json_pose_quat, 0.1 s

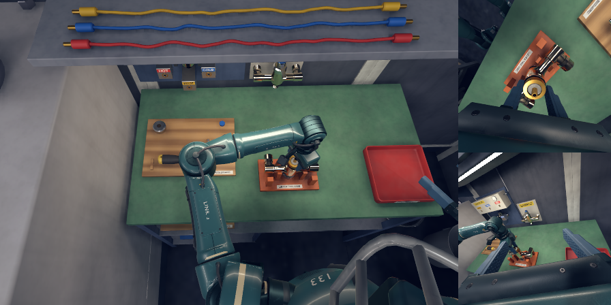R 392 -202 386, 79 54 -29, 53 -84 -12, 110. L 471 93 139, 0 -1 -100, 80 60 -1, 42. Base. Camera 88 240 994, 40 7 -91, 19 -98 1
{"right": {"position": [0.392, -0.202, 0.386], "rotation": [0.212, -0.781, -0.190, -0.556], "gripper": 0.110}, "left": {"position": [0.471, 0.093, 0.139], "rotation": [0.000, -0.444, -0.896, 0.005], "gripper": 0.042}, "base": [0.000, 0.000, 0.000]}

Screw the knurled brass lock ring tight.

{"right": {"position": [0.393, -0.202, 0.386]}, "left": {"rotation": [0.000, -0.447, -0.895, 0.006], "gripper": 0.033}}
